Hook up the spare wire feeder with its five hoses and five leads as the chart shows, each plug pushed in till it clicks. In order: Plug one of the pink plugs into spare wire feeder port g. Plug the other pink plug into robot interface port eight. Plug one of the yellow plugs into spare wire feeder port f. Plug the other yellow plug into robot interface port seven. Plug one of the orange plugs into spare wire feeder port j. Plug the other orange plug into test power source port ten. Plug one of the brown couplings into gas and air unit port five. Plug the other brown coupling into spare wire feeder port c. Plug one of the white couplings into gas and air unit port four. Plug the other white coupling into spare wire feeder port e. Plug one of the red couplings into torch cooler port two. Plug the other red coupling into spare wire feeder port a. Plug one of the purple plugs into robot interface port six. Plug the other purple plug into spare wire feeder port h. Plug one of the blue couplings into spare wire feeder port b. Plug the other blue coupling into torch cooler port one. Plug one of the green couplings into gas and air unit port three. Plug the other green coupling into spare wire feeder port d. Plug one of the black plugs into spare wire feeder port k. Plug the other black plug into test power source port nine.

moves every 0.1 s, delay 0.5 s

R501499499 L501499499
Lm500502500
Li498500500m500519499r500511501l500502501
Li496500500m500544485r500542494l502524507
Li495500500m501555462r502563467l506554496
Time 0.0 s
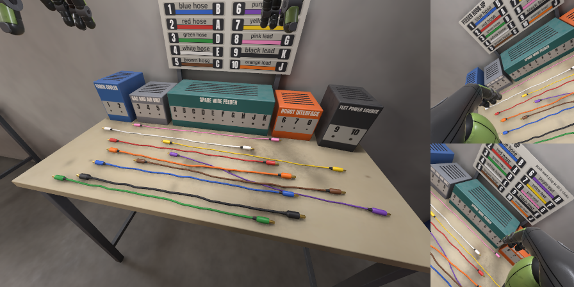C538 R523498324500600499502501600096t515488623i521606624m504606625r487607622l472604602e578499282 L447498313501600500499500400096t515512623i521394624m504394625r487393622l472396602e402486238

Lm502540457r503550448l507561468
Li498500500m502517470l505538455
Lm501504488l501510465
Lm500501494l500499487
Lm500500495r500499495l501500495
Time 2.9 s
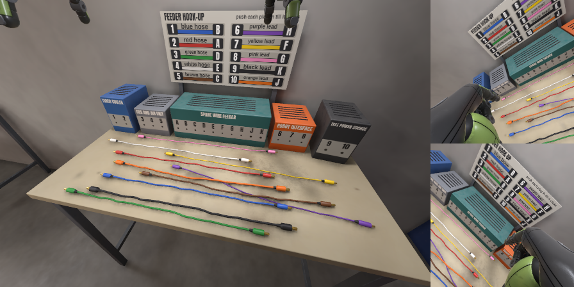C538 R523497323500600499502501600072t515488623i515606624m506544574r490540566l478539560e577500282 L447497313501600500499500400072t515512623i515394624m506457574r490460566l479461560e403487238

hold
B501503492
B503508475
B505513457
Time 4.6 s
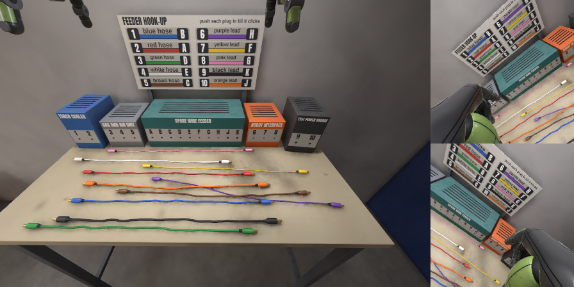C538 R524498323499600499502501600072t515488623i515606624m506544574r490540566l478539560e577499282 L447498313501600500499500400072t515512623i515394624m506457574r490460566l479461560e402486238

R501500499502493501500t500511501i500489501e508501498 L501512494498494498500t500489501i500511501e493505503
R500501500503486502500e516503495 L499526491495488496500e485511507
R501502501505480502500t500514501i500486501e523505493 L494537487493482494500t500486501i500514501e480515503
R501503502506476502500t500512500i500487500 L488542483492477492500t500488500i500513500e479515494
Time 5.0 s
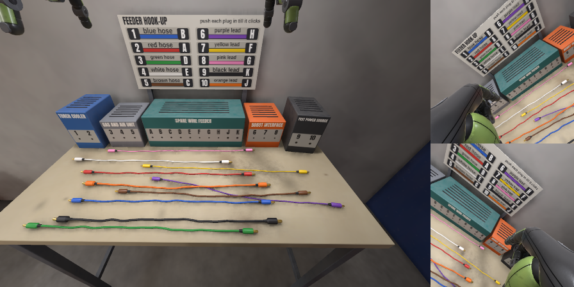C538 R523499324500600499502501600072t515488623i515606624m506544574r490540566l478539560e578499282 L447498313501600500499500400072t515512623i515394624m506457574r490460566l479461560e402486238

R502505501508475502500t500513500i500487500e525517501 L482543481493474490500t500487500i500513500e477518486
R502508502510475502500t500512500i500488500e525522503 L476540480494473488500t500488500i500512500e474522483
R503512503511476500500t500511500i500488500 L471536480496472486500t500489500i500512500e472527478
R503515505512478498500t500510500i500488500e521529508 L467532482498473485500t500490500i500512500e470534477
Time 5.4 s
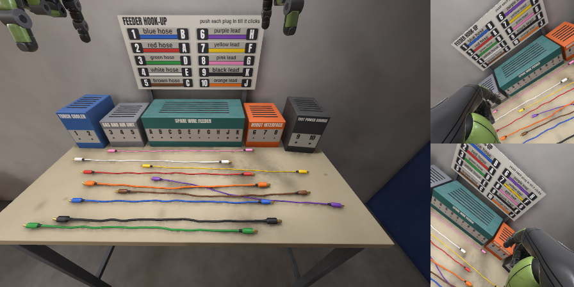C538 R523499324498600501492499600058t515497624i515596625m506544574r490540566l478539560e581500281 L446504312504600496507496400058t515503624i515404625m506457574r490460566l479461560e399488239

R505521508513480496500t500509500i500490500e520532508 L463528486500475483500t500491500i500510500
R506527512514482494500t500509500i500495500 L461524492503477482500t500491500i500505500
R507535516514484491500t500501499i500497499 L459520502505480481500t500499499i500503499
R508541519514487487500t501513497i502485496m500500498r500500498l500501498 L459517513507484482500t501487497i502515496m500500498r500500498l500500498
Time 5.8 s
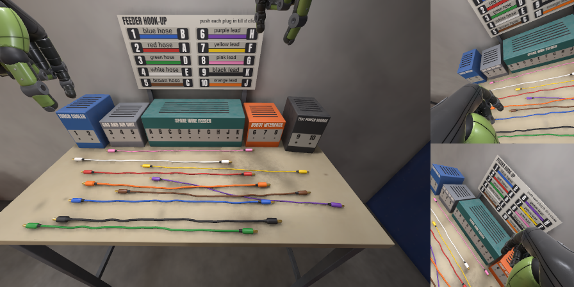C538 R523502326494599512457487590035t515511624i515580625m506544574r490540566l478539560e591506281 L440522304521597490541482410036t515489624i515420625m506457574r490460566l479461560e388496234

R510545521513490484500t500504499i500496499m501500500r500500499l500501500 L461515525508489484500t500496499i500504499m500499500r499500500l500499500
R510547522512493483500t501516496i501487496m500500498r500500498l501500498 L464514534509493487500t501484496i501513496m500500498r500500498l500500499
R510548522510495482500t499497501i498508502m500500501r500500501l501500501e507518501 L468515543508496491500t499503501i498492502m500500501r500500501l500500501
R511548522509498481500t500504500i500497500m499500500r500500499l501500500e504515502 L473517550507498495500t500496500i500503500m500500499r500500499l500500499
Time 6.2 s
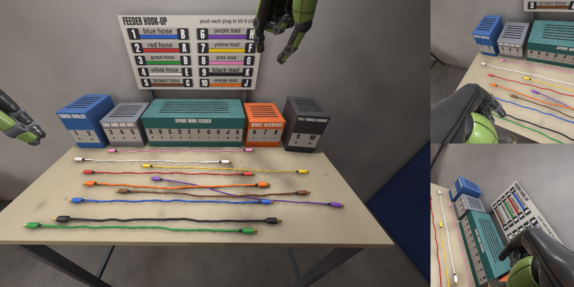C538 R525511330494596529432475569017t515523625i516568625m506543574r490540566l478539560e600519284 L425535299547588503565468431018t515477625i516432625m506457574r490460566l479461560e374516226

R511544522508500482500t499492503i498509503m500500502r500500501l500500501e500512504 L480520554506500499500t499508503i498491503m500500502r500500501l500500501
R510542521508502482500i499506501m500500501 L485522556505501503500i499494501m500500501r500500501e505451494
R508537519507503484500 L491522555503503506500e512438509
R506532518506505486500 L498523553502504509500
